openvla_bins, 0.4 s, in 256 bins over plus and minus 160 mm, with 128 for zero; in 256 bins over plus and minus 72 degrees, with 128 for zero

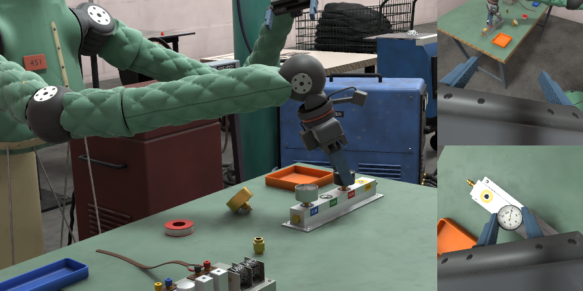R 240 57 1401, 41 88 25, 11 23 -97, 41. L 189 -332 1928, -15 69 -71, -92 17 35, 110. Camera 1316, -4 -97 -24

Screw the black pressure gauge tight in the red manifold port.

128 128 128 130 183 142 76 128 128 127 128 128 128 255
